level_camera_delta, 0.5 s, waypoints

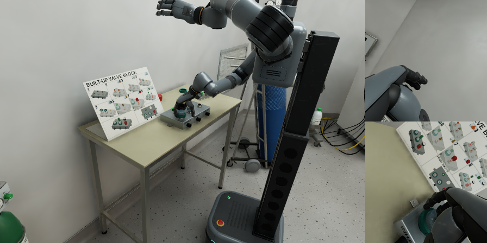R 40 562 1154, 14 98 11, -95 10 29, 53, tips 17 0 124, 28 94 124, 6 44 75, -13 40 67. L -38 53 1096, -44 21 88, 88 32 36, 96, tips 17 13 122, 29 -106 123, 6 -107 125, -18 -107 121. Base. Camera 1493, 2 47 88, 100 -5 0

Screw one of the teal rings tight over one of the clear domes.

R476508529504501513499t500500500i500498501m500500499r500500500 L500500501500500500500 B500500498
